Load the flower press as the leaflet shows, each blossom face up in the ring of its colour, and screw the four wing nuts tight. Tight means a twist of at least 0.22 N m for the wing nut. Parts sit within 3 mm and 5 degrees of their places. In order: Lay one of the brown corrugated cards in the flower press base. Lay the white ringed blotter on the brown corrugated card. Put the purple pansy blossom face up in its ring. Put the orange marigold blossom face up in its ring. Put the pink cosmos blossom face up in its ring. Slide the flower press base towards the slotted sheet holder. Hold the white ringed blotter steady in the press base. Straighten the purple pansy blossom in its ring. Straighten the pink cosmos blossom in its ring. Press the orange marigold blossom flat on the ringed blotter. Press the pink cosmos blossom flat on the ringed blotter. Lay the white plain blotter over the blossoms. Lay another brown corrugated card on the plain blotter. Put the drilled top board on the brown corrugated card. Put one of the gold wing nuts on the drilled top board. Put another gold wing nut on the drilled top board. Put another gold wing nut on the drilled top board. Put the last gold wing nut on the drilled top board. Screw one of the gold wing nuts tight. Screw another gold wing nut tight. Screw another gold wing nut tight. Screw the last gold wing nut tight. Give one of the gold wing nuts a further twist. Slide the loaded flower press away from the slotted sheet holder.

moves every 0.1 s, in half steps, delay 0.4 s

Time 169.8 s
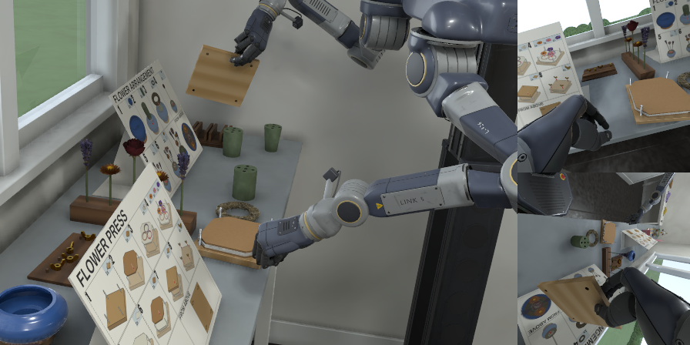C521 R495602709430570511520535409006t517535624i524557625m507556626r490543556l478542551e586593737 L521664552493592540600507502000t514462625i516445626m506457574r490460566l478461560e617594499

R521534421519468504500i497486494m502489495e474504499
R523538421519468506500e470506497
R523540419517466506500e463508496
R523542419517466506500t500529486m501488493e457510493
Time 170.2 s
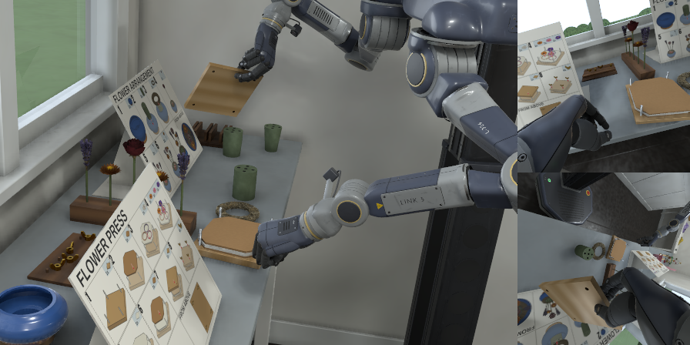C521 R499609692425566505539550423006t517535624i524557626m503555625r490543556l478542551e584594737 L521664551493592540600507502000t514462625i516445626m506457574r490460566l478461560e617594498

R523544419515466508500e456510489
R527546416513466511500e456514487
R529548416512466513500
R533548416512468517500
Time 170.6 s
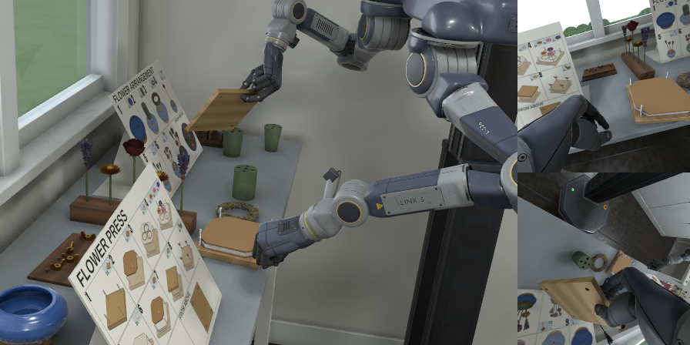C521 R503617674423564495554561442006t517535624i525556626m505556626r490543556l478542551e577596736 L521664552493592540600507502000t514462625i516445626m506457574r490460566l478461560e617594499

R534546413510472521500t499528487m500487494
R536542411511476525500
R536536407511480529500e435550439
R533528406514488533500e425566410
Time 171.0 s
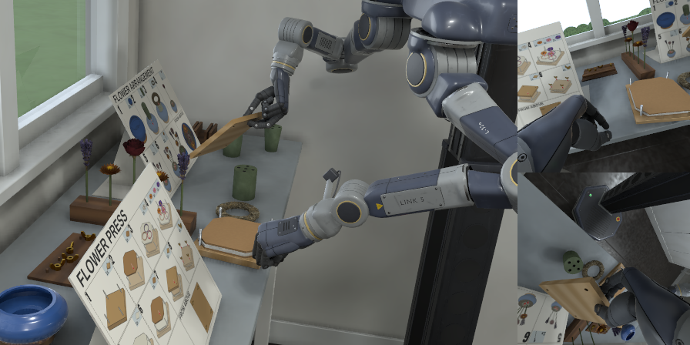C521 R508628655421559482561571464006t517535624i525556626m505556625r490543556l478542551e567599733 L521664551493592540600507502000t514462625i516445626m506457574r490460566l478461560e617594499

R529524404514496535500e424572380
R523520403514504535500e441578356
R519520405516510534500e470576346
R516524412514516533500
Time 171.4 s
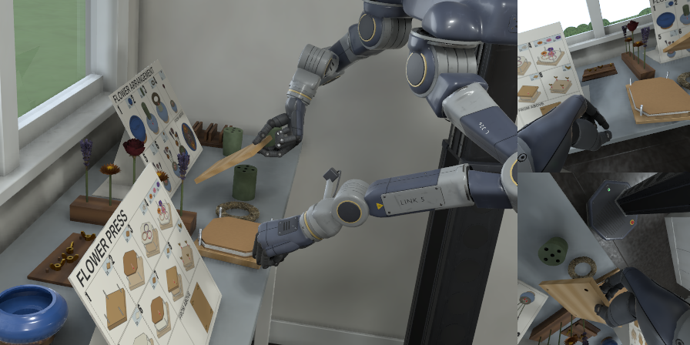C521 R515637635416546471552583482006t516535624i525556626m505556626r490543556l478542551e554607724 L521664551493592540600507502000t514462625i516445626m506457574r490460566l478461560e617594499

R511532418510520533500
R504542431508522531500
R502550443506524532500
R499554460507522529500t499528487i496485494
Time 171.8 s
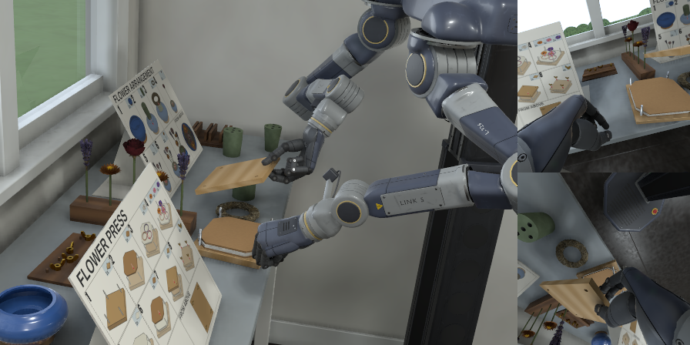C521 R519642614407528477530595492006t516535624i525556626m505556626r490543556l478542551e542624694 L521664551493592540600507502000t514462625i516445626m506457574r490460566l478461560e617594499

R499554472507518523500
R498542486506512515500
R500526496505508509500
R498510500
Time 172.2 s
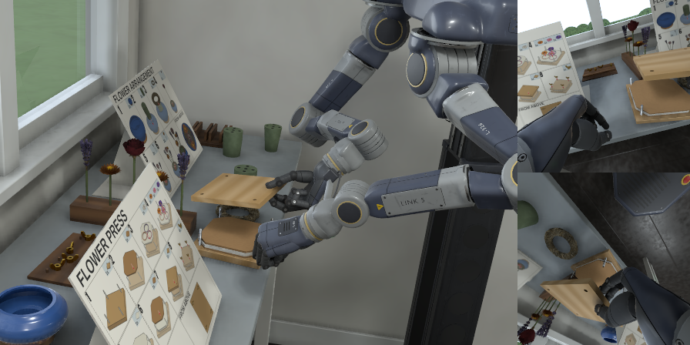C521 R521650599400506494507600495006t516535624i525556626m505556626r490543556l478542551e547632670 L521664551493592540600507502000t514462625i516445626m506457574r490460566l478461560e617594499

R498502502500500502500
hold
hold
hold
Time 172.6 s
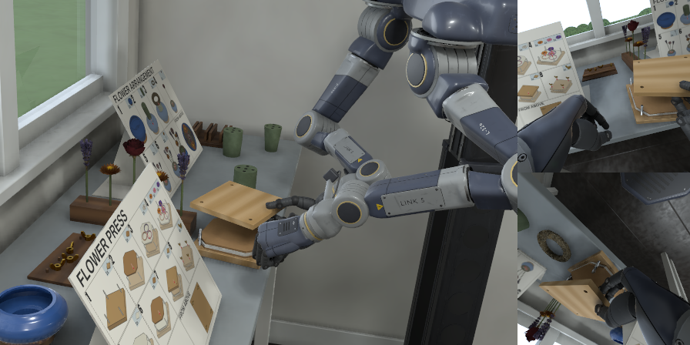C521 R521659595400494504494600500006t516535624i526556625m505556626r490543556l478542551e549633660 L521664551493591540600507502000t514462625i516445626m506457574r490460566l478461560e617594499

hold
hold
R500500504i495485493m501486493
hold
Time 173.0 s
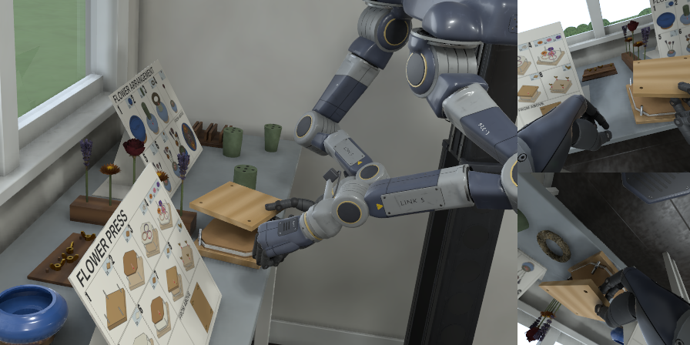C521 R521659595400493504493600500006t516535624i526556625m505556626r490543556l478542551e549633660 L521664551493591540600507502000t514462625i516445626m506457574r490460566l478461560e617594499

hold
Rm497488494
hold
hold
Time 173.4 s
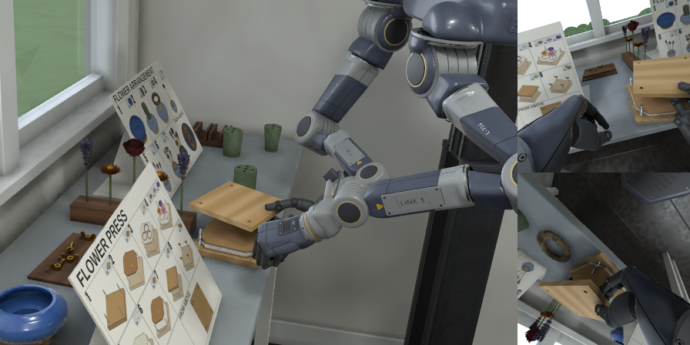C521 R521659595400493504493600500006t515535624i525555625m507556626r490543556l478542551e549633660 L521664551493591540600507502000t514462625i516445626m506457574r490460566l478461560e617594499

R500498504500498500500t503530487m498486494
R502496504500494498500
R502496504498490496500
R502496504495486494500
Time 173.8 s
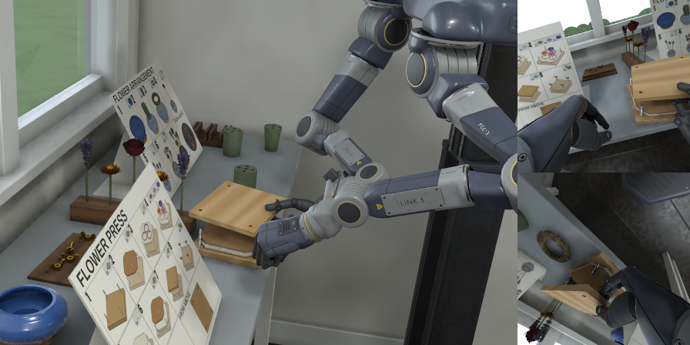C521 R521660595400493504493600500006t513534624i524554625m507557626r490543556l478542551e549633660 L521664551493591540600507502000t514462625i516445626m506457574r490460566l478461560e617594499

R502496504495484494500t505530486m500487493
R502496504497482492500
R502496504497482492500
R502496504497484494500
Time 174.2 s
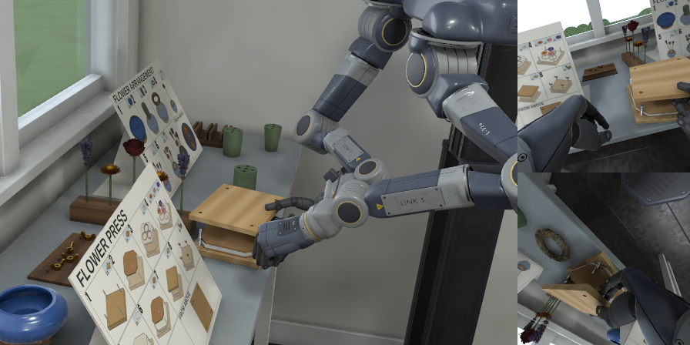C521 R521659595400496499496600499006t513534624i524554625m506556626r490543556l478542551e549633663 L521664551493591540600507502000t514462625i516445626m506457574r490460566l478461560e617594499

R502496502498490496500
R502498502498494498500
hold
hold
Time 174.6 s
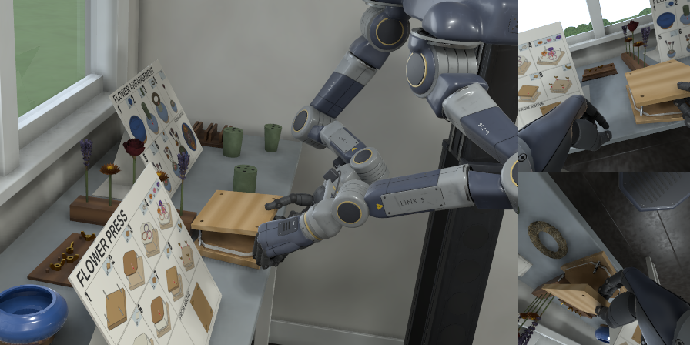C521 R521659595401502485503600496006t514534624i524554625m508556625r490543556l478542551e548632670 L521664551493591540600507502000t514462625i516445626m506457574r490460566l478461560e617594499

Rt505531486
hold
hold
R500498502498502502500
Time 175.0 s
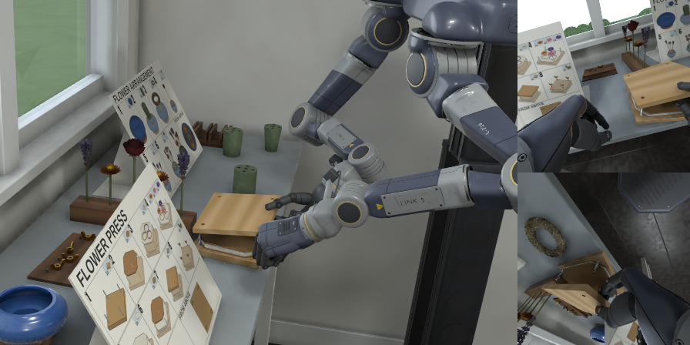C521 R521659595402504481505600495006t514534624i524554625m508556625r490543556l478542551e546631673 L521664551493591540600507502000t514462625i516445626m506457574r490460566l478461560e617594499

R500500502496502504500
R500504504495504507500
R500506504491504509500t506531486
R500508502491504509500
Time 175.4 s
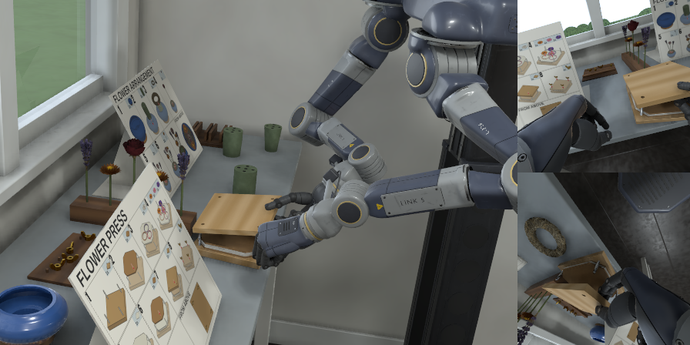C521 R521659595402504482505600495006t514534624i524554625m508556625r490543556l478542551e546631673 L521664551493591540600507502000t514462625i516445626m506457574r490460566l478461560e617594499

R498510502491506509500
R500510502493504509500
R500506502497502506500
R500502502498502502500
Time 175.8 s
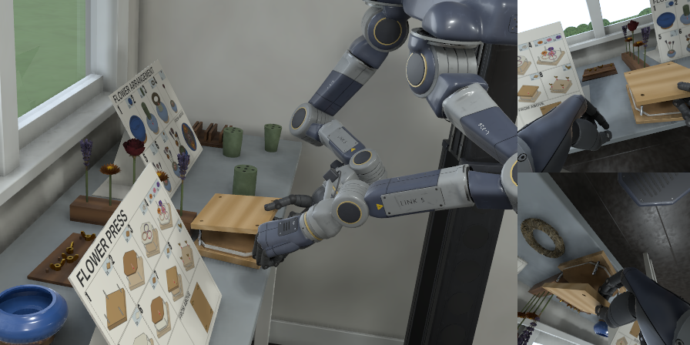C521 R521660595401498484500599490006t515534624i525555625m508556625r490543556l478542551e547632673 L521664551493591540600507502000t514462625i516445626m506457574r490460566l478461560e617594499

hold
hold
hold
hold
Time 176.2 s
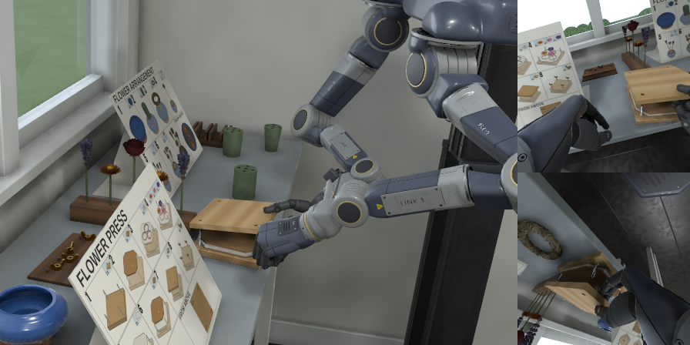C521 R520662595401493487495599486006t515534624i525555625m508556625r490543556l478542551e548632673 L521664551493591540600507502000t514462625i516445626m506457574r490460566l478461560e617594499

R504496502506500499500
R504496502510498499500t506532485m498488494
R504500502
R502504502502500502500
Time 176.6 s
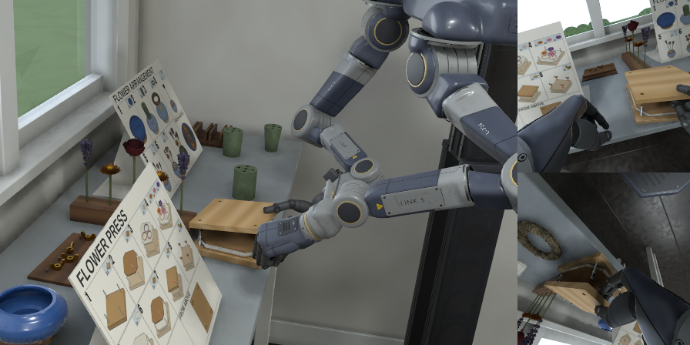C521 R520662595401494488495599486006t515534624i525555625m508556625r490543556l478542551e548632673 L521664551493591540600507502000t514462625i516445626m506457574r490460566l478461560e617594499

R502508502
R502512502498500504500
R502516502
R502516502
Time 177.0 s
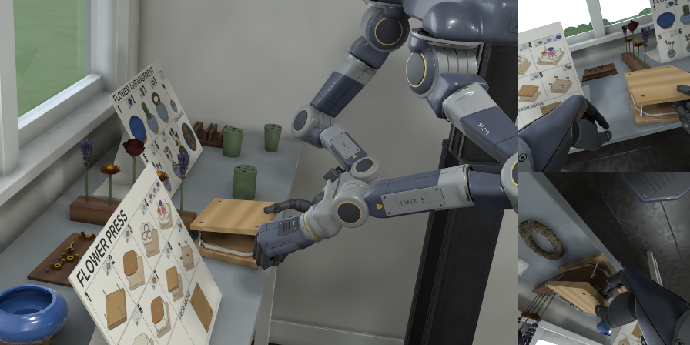C521 R521662595401495487496599491006t516534624i525555625m508556625r490543556l478542551e548632672 L521664551493591540600507502000t514462625i516445626m506457574r490460566l478461560e617594499

R502516504
R502516504
R500510502500500502500
Rt505532485m498491495
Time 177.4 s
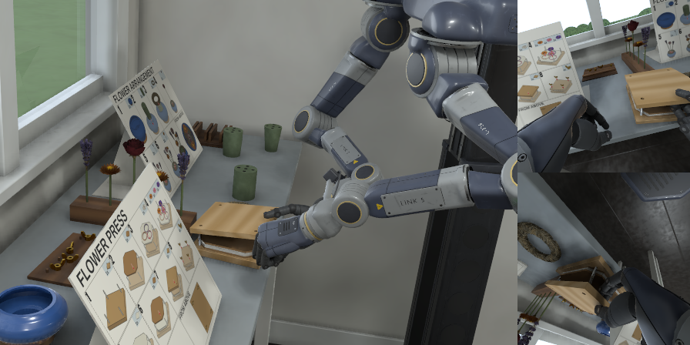C521 R521665595401493487495599490006t516534624i525555625m508556625r490543556l478542551e549633672 L521664551493591540600507502000t514462625i516445626m506457574r490460566l478461560e617594499

hold
hold
R500502502501500492500
R500500502504500481500
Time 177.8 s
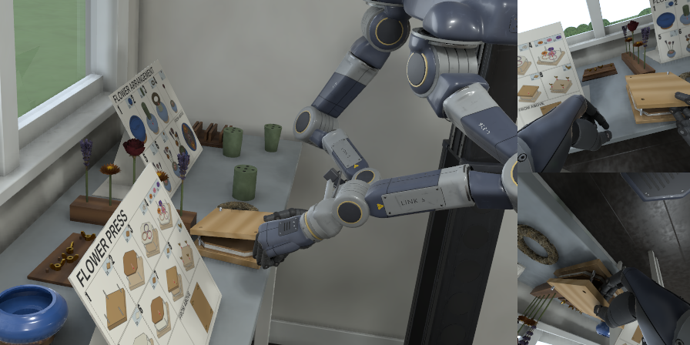C521 R521667595401493487494599490006t517533624i525555625m507554625r490543556l478542551e549633671 L522664551493591540600507502000t514462625i516445626m506457574r490460566l478461560e617594499

R500498502507500475500
R500496504508498469500
R498496504508498465500
R498494502508498467500
